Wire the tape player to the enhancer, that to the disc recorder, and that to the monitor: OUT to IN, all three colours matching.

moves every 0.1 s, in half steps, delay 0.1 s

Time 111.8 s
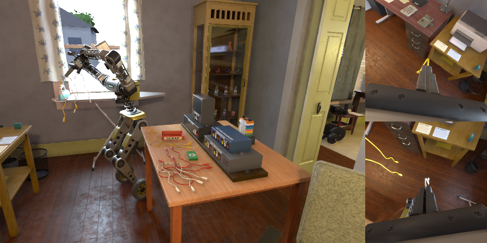C518 R282548721470588464423500564003e266535796 L289547656449571451431501573000e380513648

B506500507
B505500506
B504500505
B503500504
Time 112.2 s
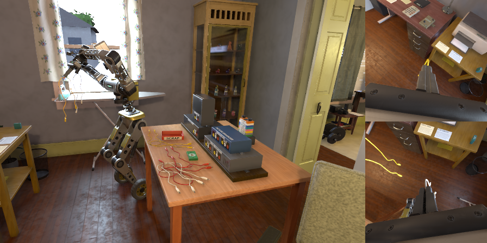C518 R280548717471588463422500562003e263535792 L289547652450571450430501571000e380513646

B503500503
hold
hold
hold
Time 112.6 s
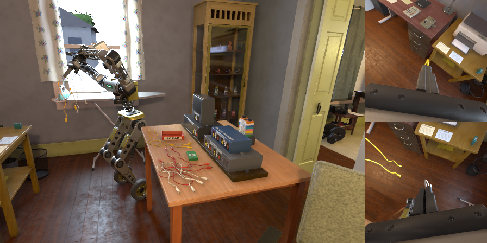C518 R279548716471588463421500562003e262535790 L289547651450571450429501571000e380513645

B500500501
B501500502
B502500502
B502500502
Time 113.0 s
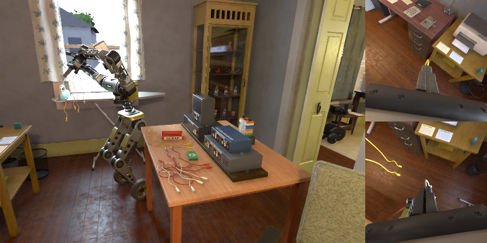C518 R279548716471588463421500562003e261535789 L289547651450571449429501570000e380513645

B502500502
B503500503
B503500503
B503500504
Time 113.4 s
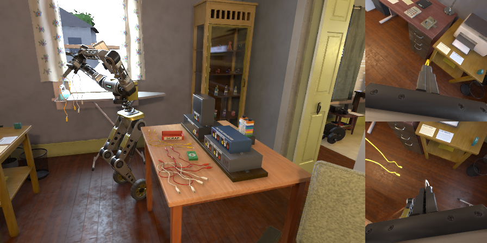C518 R279548714472588463421500561003e260535788 L289547649451571449428501570000e380513645

B503500504
B504500504
B504500505
B504500505
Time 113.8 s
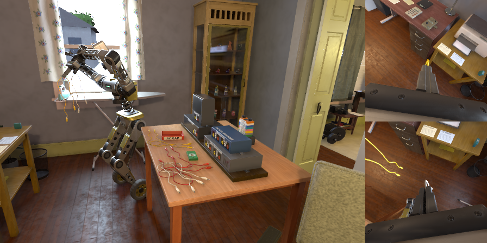C518 R278548712472588462420500560003e258535785 L288547647452571448427501569000e380513644

B504500505
B505500505
B505500506
B505500506
